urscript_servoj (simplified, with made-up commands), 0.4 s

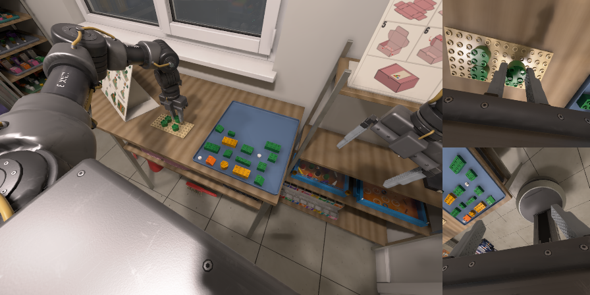R joints 135 22 -130 115 -41 32 -157, 468 -131 286, -5 21 -98, -32 -93 -18, 110. L joints 95 53 -119 73 -67 10 -64, 541 524 53, 0 0 -100, 9 -100 0, 30. Torso joints 713. Camera 115 38 621, 53 31 -79, 51 -86 0
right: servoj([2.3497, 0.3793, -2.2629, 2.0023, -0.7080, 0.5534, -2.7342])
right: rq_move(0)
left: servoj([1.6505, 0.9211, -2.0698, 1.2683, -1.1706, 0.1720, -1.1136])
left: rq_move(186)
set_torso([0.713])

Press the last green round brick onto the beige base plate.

left: servoj([1.6403, 0.9166, -2.0701, 1.2571, -1.1614, 0.1725, -1.1175])
left: rq_move(254)
